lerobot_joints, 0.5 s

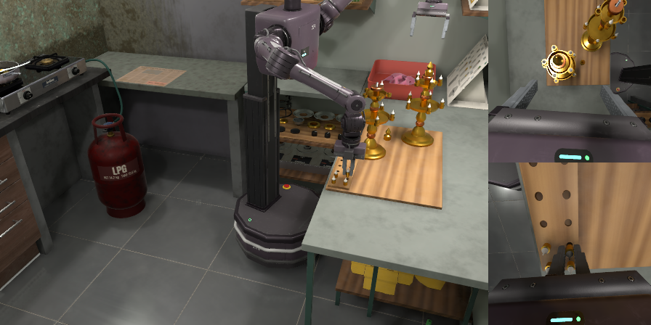R joints 100 49 -128 89 -59 7 -158, 502 -322 834, 0 0 -100, 95 30 0, 15. L joints 143 29 -135 71 -73 61 -130, 570 205 1235, 6 -35 -93, -99 -17 0, 110. Torso joints 736. Base. Camera 1072 -1711 1763, -52 68 -51, 81 59 -4
{"right_j1.pos": 99.9, "right_j2.pos": 49.3, "right_j3.pos": -128.0, "right_j4.pos": 89.0, "right_j5.pos": -59.4, "right_j6.pos": 6.6, "right_j7.pos": -158.1, "right_grip.pos": 13, "left_j1.pos": 143.0, "left_j2.pos": 28.8, "left_j3.pos": -134.6, "left_j4.pos": 71.4, "left_j5.pos": -73.1, "left_j6.pos": 61.4, "left_j7.pos": -129.7, "left_grip.pos": 100, "t1.pos": 736.0, "forward.pos": 0.0, "left.pos": 0.0, "turn_left.pos": 0.0}

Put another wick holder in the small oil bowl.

{"right_j1.pos": 112.2, "right_j2.pos": 51.0, "right_j3.pos": -124.1, "right_j4.pos": 104.7, "right_j5.pos": -70.3, "right_j6.pos": 8.8, "right_j7.pos": -148.6, "right_grip.pos": 0, "left_j1.pos": 143.0, "left_j2.pos": 28.7, "left_j3.pos": -134.6, "left_j4.pos": 71.3, "left_j5.pos": -73.2, "left_j6.pos": 61.5, "left_j7.pos": -129.7, "left_grip.pos": 100, "t1.pos": 735.4, "forward.pos": -0.1, "left.pos": 0.1, "turn_left.pos": 0.0}
